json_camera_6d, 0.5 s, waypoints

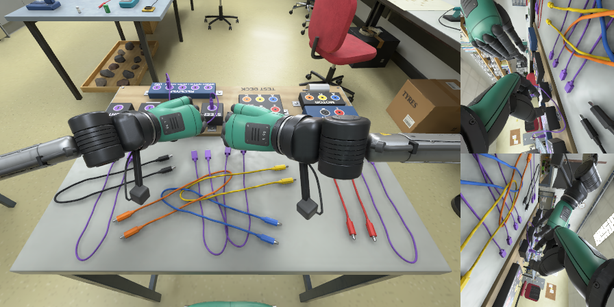R 23 -51 436, -4 -28 96, -100 -2 -4, 12, tips 15 27 124, 15 66 125, 7 43 74, -10 40 66, -21 39 60. L -96 -68 485, -9 -20 98, -97 23 -4, 12, tips 16 -28 125, 15 -67 125, 6 -43 74, -10 -40 66, -22 -39 60. Base. Head 0 40. Camera 399, 0 -64 -77
{"right": {"position": [0.023, -0.051, 0.436], "rotation": [-0.028, 0.960, 0.280, -0.999, -0.017, -0.043], "gripper": 0.012, "thumb": [0.015, 0.027, 0.124], "index": [0.015, 0.066, 0.125], "middle": [0.007, 0.043, 0.074], "ring": [-0.010, 0.040, 0.066], "little": [-0.021, 0.039, 0.060]}, "left": {"position": [-0.096, -0.068, 0.485], "rotation": [0.213, 0.953, 0.214, -0.973, 0.226, -0.040], "gripper": 0.012, "thumb": [0.016, -0.028, 0.125], "index": [0.015, -0.067, 0.125], "middle": [0.006, -0.043, 0.074], "ring": [-0.010, -0.040, 0.066], "little": [-0.022, -0.039, 0.060]}, "base": [0.000, 0.000, 0.000], "head": [0.000, 0.697]}

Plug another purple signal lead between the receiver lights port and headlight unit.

{"right": {"position": [0.012, -0.028, 0.462], "rotation": [-0.036, 0.959, 0.281, -0.998, -0.022, -0.053], "gripper": 0.012, "thumb": [0.015, 0.027, 0.124], "index": [0.015, 0.066, 0.125], "middle": [0.006, 0.043, 0.074], "ring": [-0.010, 0.040, 0.066], "little": [-0.021, 0.039, 0.060]}, "left": {"position": [-0.113, -0.024, 0.491], "rotation": [0.046, 0.957, 0.287, -0.999, 0.044, 0.013], "gripper": 0.013, "thumb": [0.015, -0.028, 0.125], "index": [0.015, -0.066, 0.125], "middle": [0.006, -0.044, 0.075], "ring": [-0.010, -0.040, 0.066], "little": [-0.022, -0.039, 0.060]}, "base": [0.000, 0.002, 0.000], "head": [0.003, 0.695]}
